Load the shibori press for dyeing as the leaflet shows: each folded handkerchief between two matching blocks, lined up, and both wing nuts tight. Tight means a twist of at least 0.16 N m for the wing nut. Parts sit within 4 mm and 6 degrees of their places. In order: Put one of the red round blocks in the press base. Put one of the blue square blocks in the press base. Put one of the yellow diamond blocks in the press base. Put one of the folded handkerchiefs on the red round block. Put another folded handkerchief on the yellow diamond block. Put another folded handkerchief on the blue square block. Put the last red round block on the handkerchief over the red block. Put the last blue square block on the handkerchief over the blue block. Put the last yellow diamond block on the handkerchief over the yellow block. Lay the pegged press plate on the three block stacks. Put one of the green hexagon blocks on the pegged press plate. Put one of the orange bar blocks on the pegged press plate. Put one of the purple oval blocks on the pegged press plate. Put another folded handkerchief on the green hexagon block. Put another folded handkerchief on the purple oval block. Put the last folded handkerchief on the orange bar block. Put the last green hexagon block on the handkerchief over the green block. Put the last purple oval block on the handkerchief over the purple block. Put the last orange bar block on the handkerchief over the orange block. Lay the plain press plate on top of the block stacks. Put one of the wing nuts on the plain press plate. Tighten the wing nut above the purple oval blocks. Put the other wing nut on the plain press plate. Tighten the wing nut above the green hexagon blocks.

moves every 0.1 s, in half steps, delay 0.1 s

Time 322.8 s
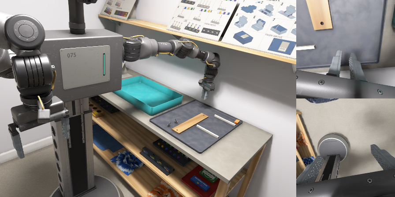C526 R438597367500600500431500427110e379508357 L616656591500600500458500591019e560565573

B529500511
B539500514
B546500518
B553501521
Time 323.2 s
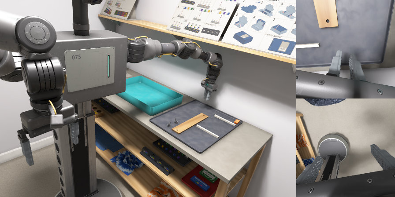C526 R449597359500600500433500425110e391508347 L621656587500600500456500590019e566565568

L500502504 B559501523
B565501524
B567501524
R504502495 B569502526
